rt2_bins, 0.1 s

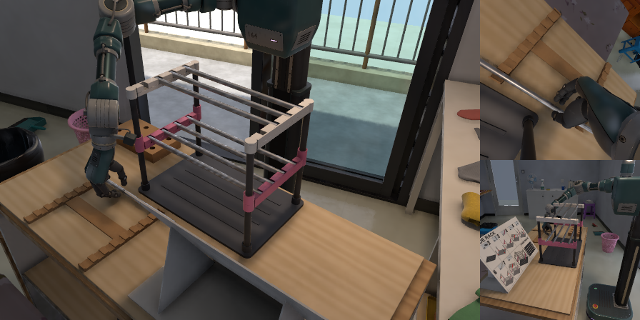R 597 -102 823, -44 0 -90, 90 0 -44, 19, tips 15 30 124, 24 63 126, 7 64 125, -10 40 66, -21 39 59. Base. Camera 1080 688 1536, -65 -50 -58, -62 78 2

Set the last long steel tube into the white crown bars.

0 128 128 126 128 128 128 205 128 128 128 128 128 128 128 128 128 128 128 128 128 128 128 128 128 128
